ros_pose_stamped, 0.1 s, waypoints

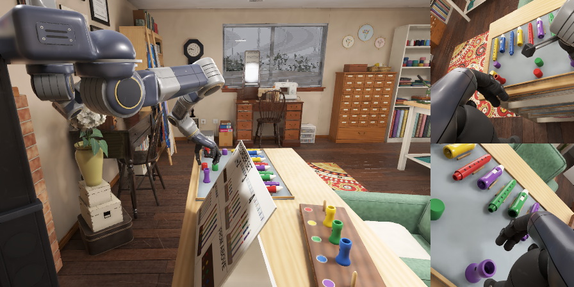R 562 8 98, 0 0 -100, 80 -60 0, 48, tips 15 16 125, 24 78 125, 7 79 126, -10 40 66, -21 39 59. L 442 251 331, 0 0 -100, -94 34 0, 49, tips 15 -15 124, 24 -79 125, 6 -79 125, -10 -40 66, -22 -39 59. Base. Camera -169 -754 496, 69 67 -29, 70 -72 -1
right_pose: {position: {x: 0.5622, y: 0.0084, z: 0.0984}, orientation: {x: 0.895, y: 0.447, z: -0.001, w: 0.000}}
right_gripper: {position: 0.0477}
right_thumb: {thumb_x: 0.0153, thumb_y: 0.0155, thumb_z: 0.1245}
right_index: {index_x: 0.0235, index_y: 0.0778, index_z: 0.1255}
right_middle: {middle_x: 0.0066, middle_y: 0.0787, middle_z: 0.1257}
right_ring: {ring_x: -0.0101, ring_y: 0.0402, ring_z: 0.0659}
right_little: {little_x: -0.0211, little_y: 0.0390, little_z: 0.0592}
left_pose: {position: {x: 0.4423, y: 0.2510, z: 0.3312}, orientation: {x: -0.574, y: 0.819, z: -0.001, w: 0.001}}
left_gripper: {position: 0.0495}
left_thumb: {thumb_x: 0.0151, thumb_y: -0.0148, thumb_z: 0.1242}
left_index: {index_x: 0.0236, index_y: -0.0794, index_z: 0.1254}
left_middle: {middle_x: 0.0061, middle_y: -0.0791, middle_z: 0.1252}
left_ring: {ring_x: -0.0100, ring_y: -0.0400, ring_z: 0.0661}
left_little: {little_x: -0.0216, little_y: -0.0387, little_z: 0.0592}
base: {forward: 0.0000, left: 0.0000, turn_left: 0.000}

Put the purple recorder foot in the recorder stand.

right_pose: {position: {x: 0.5593, y: 0.0067, z: 0.0681}, orientation: {x: 0.895, y: 0.447, z: -0.001, w: 0.000}}
right_gripper: {position: 0.0306}
right_thumb: {thumb_x: 0.0154, thumb_y: 0.0234, thumb_z: 0.1245}
right_index: {index_x: 0.0235, index_y: 0.0686, index_z: 0.1255}
right_middle: {middle_x: 0.0066, middle_y: 0.0676, middle_z: 0.1257}
right_ring: {ring_x: -0.0103, ring_y: 0.0411, ring_z: 0.0653}
right_little: {little_x: -0.0210, little_y: 0.0397, little_z: 0.0584}
left_pose: {position: {x: 0.4424, y: 0.2503, z: 0.3313}, orientation: {x: -0.575, y: 0.818, z: 0.002, w: 0.000}}
left_gripper: {position: 0.0489}
left_thumb: {thumb_x: 0.0153, thumb_y: -0.0145, thumb_z: 0.1242}
left_index: {index_x: 0.0236, index_y: -0.0798, index_z: 0.1254}
left_middle: {middle_x: 0.0068, middle_y: -0.0792, middle_z: 0.1251}
left_ring: {ring_x: -0.0093, ring_y: -0.0402, ring_z: 0.0658}
left_little: {little_x: -0.0214, little_y: -0.0386, little_z: 0.0591}
base: {forward: 0.0002, left: 0.0002, turn_left: 0.000}
